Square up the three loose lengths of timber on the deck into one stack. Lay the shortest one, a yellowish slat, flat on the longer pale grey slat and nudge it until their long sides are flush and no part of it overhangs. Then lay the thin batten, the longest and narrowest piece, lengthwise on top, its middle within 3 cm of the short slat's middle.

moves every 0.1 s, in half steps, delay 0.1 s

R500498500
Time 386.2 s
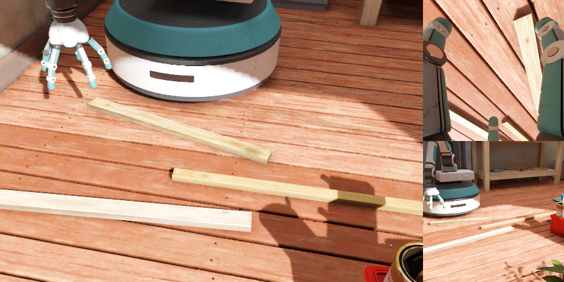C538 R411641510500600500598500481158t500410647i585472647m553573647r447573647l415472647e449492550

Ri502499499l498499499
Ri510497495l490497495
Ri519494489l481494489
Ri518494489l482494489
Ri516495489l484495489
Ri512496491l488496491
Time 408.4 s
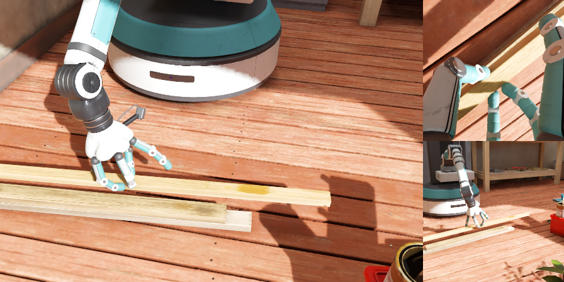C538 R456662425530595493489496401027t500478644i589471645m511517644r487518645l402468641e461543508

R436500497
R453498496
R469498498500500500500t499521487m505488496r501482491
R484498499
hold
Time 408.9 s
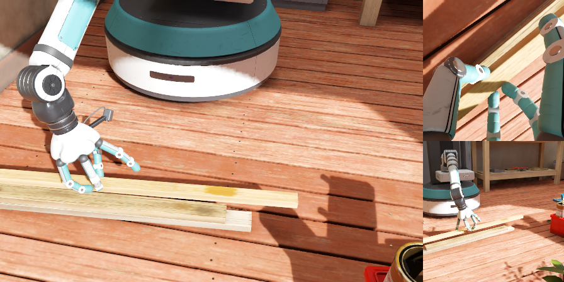C538 R440663424530595493489496401027t500478644i589471645m511517644r487518645l400468640e454551509

hold
hold
R502504502496500503500t499521487m505488497
R502512502494500503500
R501518504494498503500
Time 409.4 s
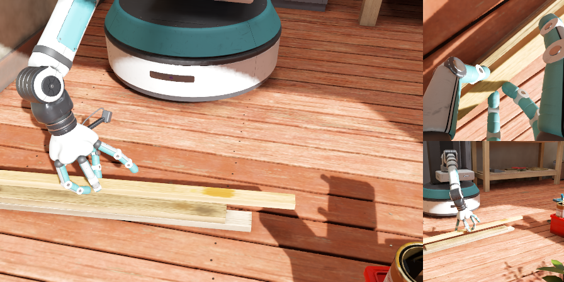C538 R439665424529595492489495401027t500478644i589471645m512517644r487518645l400468640e454551509

R501524504494498503500
R500520502
R500512500498500500500
R500504498
R499500496
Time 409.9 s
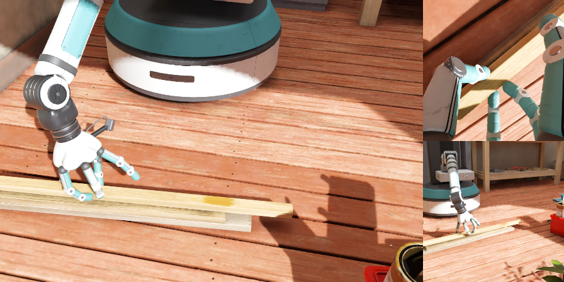C538 R439670424528595489490491401028t500478644i589471645m513517645r487518645l400468640e454552509

R501498494
R501496496
R500496498
hold
hold
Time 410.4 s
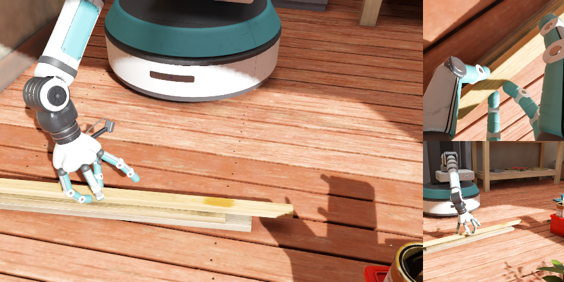C538 R439671423528595489490491401028t500478644i589471645m513517645r487518645l400467640e454554509

hold
R500496498
R499496496t499521487m503489496r501481490
hold
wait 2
R501496504
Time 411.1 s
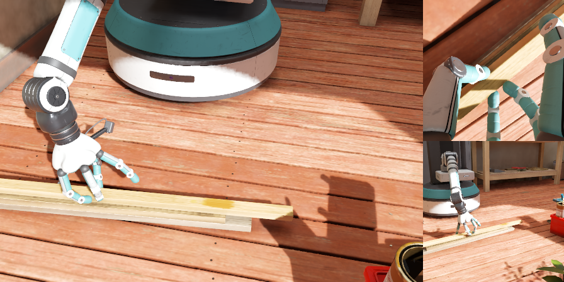C538 R439670423528595489490491401028t500478644i589471645m513517645r487518645l400467640e454555509

R501496508
R499498506
R498500502
R500502500
R502502500t499516491m502493497r504488493
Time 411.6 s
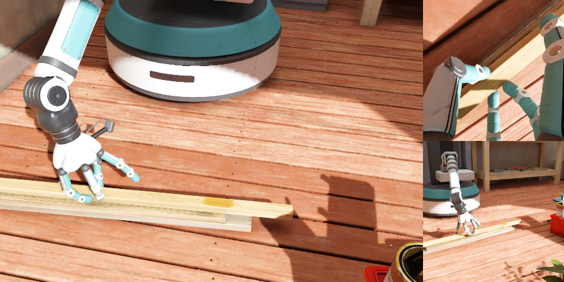C538 R439671424528595489490491401028t500478644i589471645m513517644r487518645l400468640e454554509

Rt500506497m501497499r500495498
Rt500499500m500500501r499500500
Rm500501500r499500500
Rm501501500r499500500
Rt500500499m501502500r499500500
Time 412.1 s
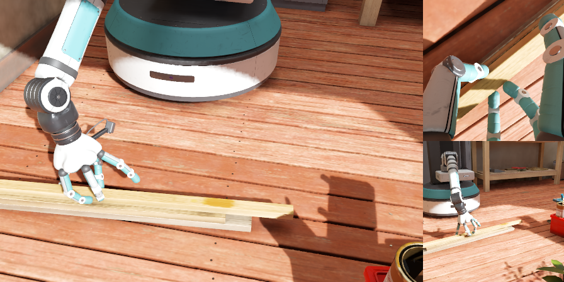C538 R440671424528595489490491401031t500476645i589471645m514518644r486520645l400468640e454554509

Rt500498500m502503501r498502500
Rm502502500
hold
Rt500498501i510497495m502503501r498502501l495498496
Rt500497502i516495491m502504502r498503501l491497493
Rt500496502i518494488r498503501l491497493
Rt500497501l494498494
Ri509497493m501502500r499502500l495498495
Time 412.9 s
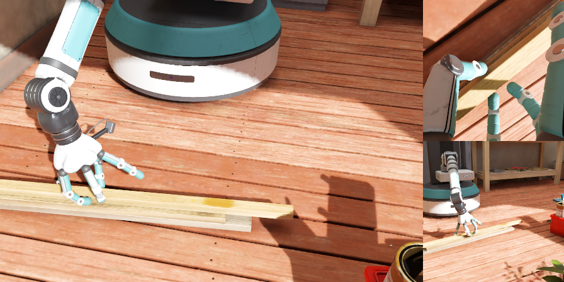C538 R440671424528595489490491401041t500471646i603466637m517523646r483523646l393465635e454554509

Rt500499500r499501500
R500496500t500498500i504499497m501502500r499501500l496499497
R500480500t500495500m503504500r497504500
R500460500t500492500m505506500r495507500l496499496
R498438500t500490500m506508500r494509500l497499497
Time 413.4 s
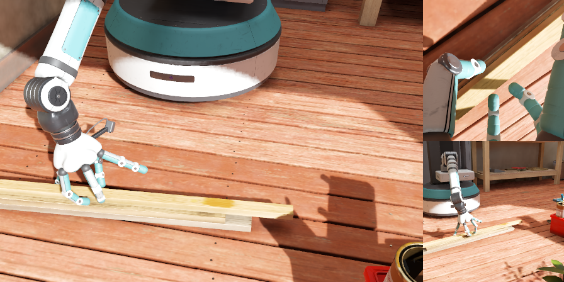C538 R440670424528595489490491401048t500468647i613463629m519526646r482526646l390464632e454553509

R500424502t500489500m507509500r493509500
R500414500t500491500m506509500r494508500
R500410500t500494500
R500410500m502503500
R500418502
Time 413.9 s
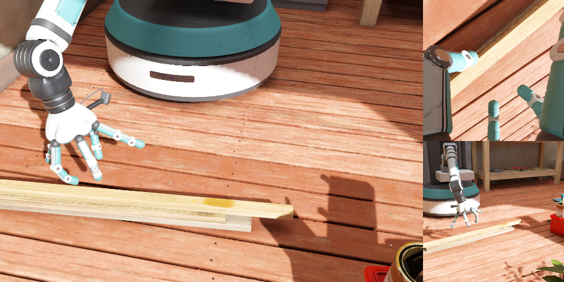C538 R439649424527595488490491401077t500453647i612464630m527538646r473538646l387464629e455537512

R500436502
R500452500
R500474500
hold
hold
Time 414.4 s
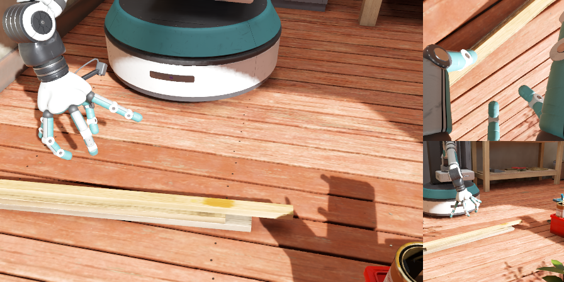C538 R439634424527595489490491401079t500452647i612464630m528539646r472539646l387464629e456528515

hold
hold
hold
hold
hold
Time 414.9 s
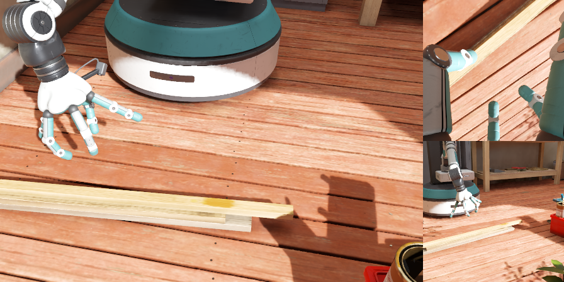C538 R439634424528595489490491401079t500452647i612464630m528539646r472539646l387464629e456528515

hold
hold
hold
hold
hold
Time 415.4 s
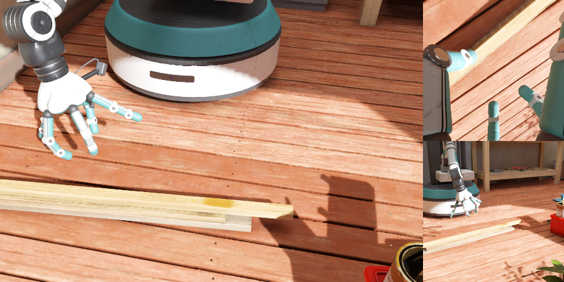C538 R439634424528595489490491401079t500452647i612464630m528539646r472539646l387464629e456528515

done
